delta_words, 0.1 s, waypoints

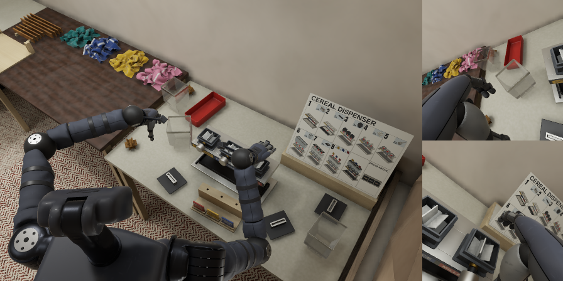R 122 1090 755, 7 99 10, 59 -12 80, 96, tips 16 -31 112, 21 124 112, 4 124 114, -12 125 110, -29 120 90. L -284 1029 887, 0 100 0, -16 0 -99, 77, tips 15 -1 124, 24 -92 126, 6 -93 126, -10 -40 66, -22 -39 59. Base. Camera 1337, -4 78 62, 100 5 0

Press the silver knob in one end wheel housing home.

R up 1 tipnear 1 tipright 1t499500500i500500500m500500500r500500500l500501499 L right 0t500500500i500500500m500500500r500499499l500500499 B500500500
